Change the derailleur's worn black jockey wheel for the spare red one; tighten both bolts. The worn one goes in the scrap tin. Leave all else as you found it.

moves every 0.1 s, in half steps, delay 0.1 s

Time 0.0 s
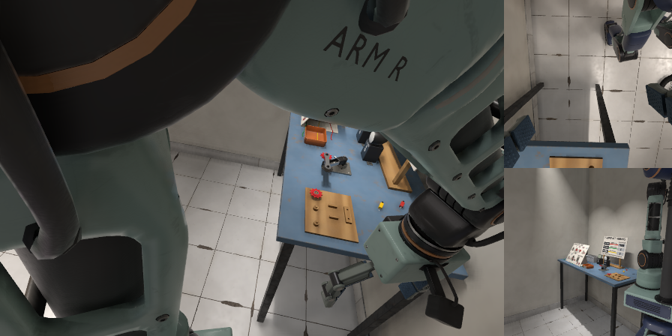C541 R561607294499600501401499487138e489495267

hold
E507501
E526504
E553508
E583512
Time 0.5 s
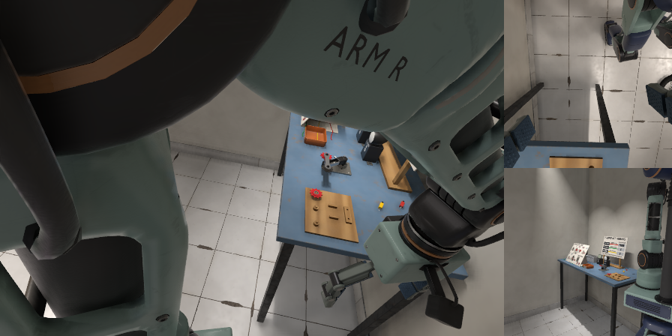C541 R561607294499600501401499487138e489495267

E611516
E635519
E652521
E662523
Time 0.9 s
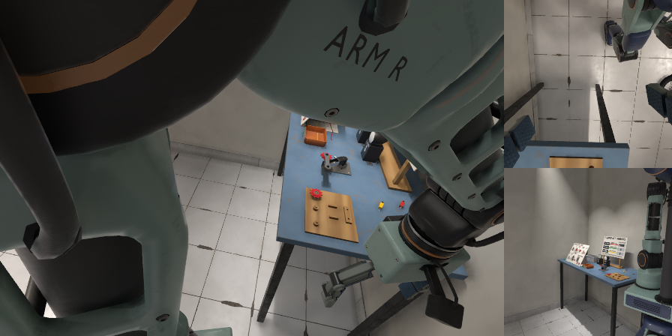C541 R561607294499600501401499487138e489495267

E663523
E657522
E643520
E623517
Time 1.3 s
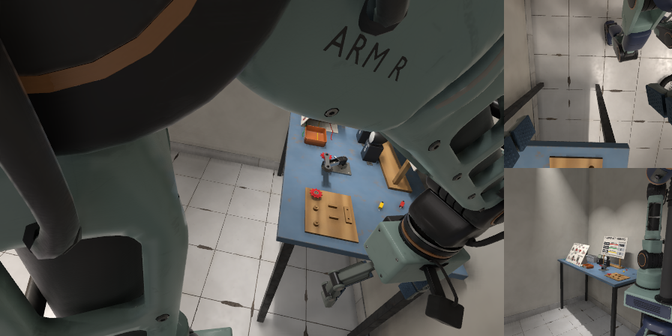C541 R561607294499600501401499487138e489495267

E596514
E564509
hold
hold
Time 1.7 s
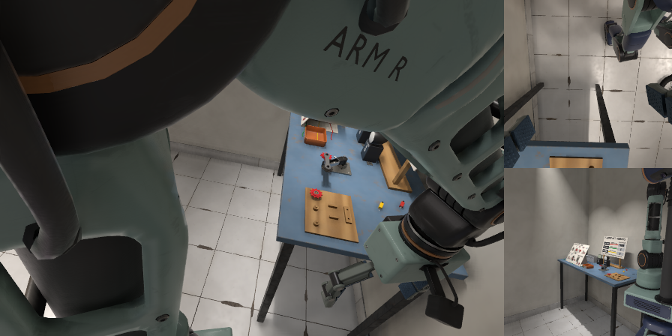C541 R561607294499600501401499487138e489495267

hold
hold
hold
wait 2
R502494519506526499460
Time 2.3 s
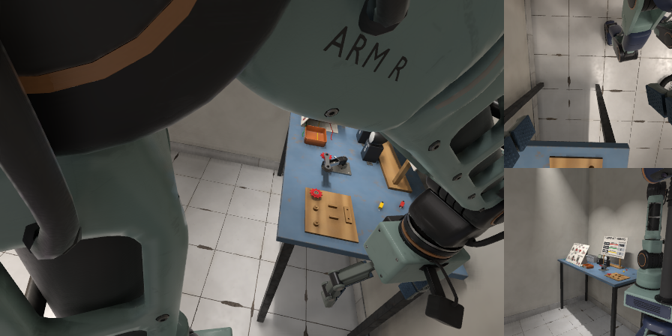C541 R561607294499600501401499487138e489495267

R506486539512554497460
R508482551514572498460
R507480558520584500460
R509478564523592503460
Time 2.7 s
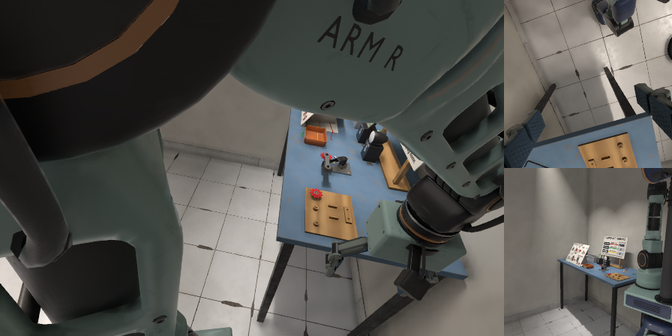C541 R562604303502600509405500530111e488495266

R510476566525594506460
R509476568527594512460
R508476567528594514460
R510476566530592517460
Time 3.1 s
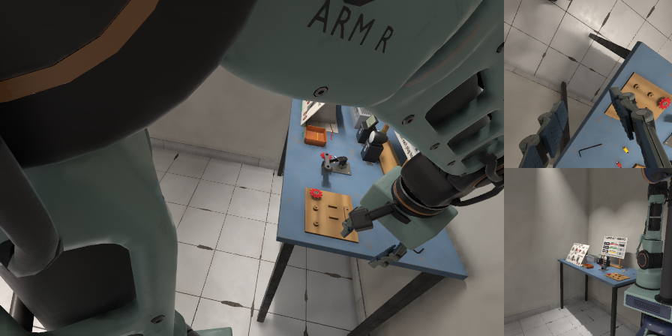C541 R564599317508597523448484584053e487495265

R508476567531590521500
R508476567533590525500
R509476568534590526500
R510476566535588530500
